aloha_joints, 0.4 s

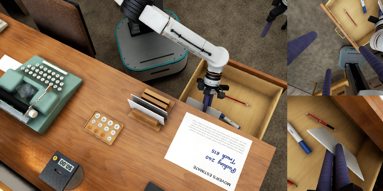R joints 98 -18 44 51 64 76 8, 776 89 92, 56 -32 -76, 54 -55 63, 9. L joints 154 12 -6 83 14 -82 32, 637 381 392, 0 0 -100, 28 -96 0, 116. Torso joints 560. Camera 1134 -178 1184, -42 1 -91, 24 97 -10
[2.684, 0.215, -0.103, 1.450, 0.253, -1.431, 0.555, 1.00, 1.704, -0.316, 0.764, 0.893, 1.111, 1.321, 0.136, 0.08, 0.560]

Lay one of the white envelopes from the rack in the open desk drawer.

[2.685, 0.216, -0.103, 1.449, 0.253, -1.432, 0.555, 1.00, 1.603, -0.321, 0.735, 0.799, 1.073, 1.278, 0.137, 0.29, 0.560]
